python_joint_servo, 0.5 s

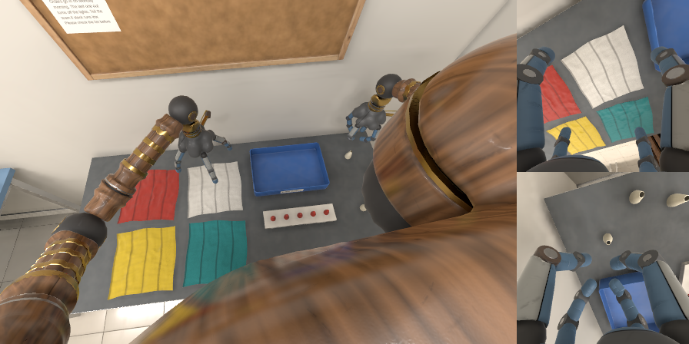R joints 97 77 -119 90 75 -61 -101, 420 -718 999, 0 0 -100, -19 98 0, 49, tips 0 -39 177, 30 0 175, 0 30 175, -30 0 175. L joints 21 42 -78 97 42 -103 154, 586 -45 1067, 0 0 -100, 0 -100 0, 195, tips 0 110 179, 110 0 179, 0 -110 179, -110 0 179. Torso joints 637. Base. Head -28 64. Camera 91 -34 1860, 38 -20 -90, -46 -89 0
right.servo_j([1.699, 1.339, -2.084, 1.563, 1.312, -1.071, -1.767])
right.gripper.move(0.049)
right.move_thumb(0.000, -0.039, 0.177)
right.move_index(0.030, 0.000, 0.175)
right.move_middle(0.000, 0.030, 0.175)
right.move_ring(-0.030, 0.000, 0.175)
left.servo_j([0.373, 0.738, -1.367, 1.688, 0.741, -1.793, 2.696])
left.gripper.move(0.195)
left.move_thumb(0.000, 0.110, 0.179)
left.move_index(0.110, 0.000, 0.179)
left.move_middle(0.000, -0.110, 0.179)
left.move_ring(-0.110, 0.000, 0.179)
torso.move(0.637)
base.move(0.000, 0.000, 0.000)
head.move(-0.480, 1.119)

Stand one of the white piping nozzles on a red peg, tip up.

right.servo_j([1.711, 1.315, -2.112, 1.535, 1.290, -1.039, -1.845])
right.gripper.move(0.060)
right.move_thumb(0.000, -0.040, 0.179)
right.move_index(0.040, 0.000, 0.179)
right.move_middle(0.000, 0.040, 0.179)
right.move_ring(-0.040, 0.000, 0.179)
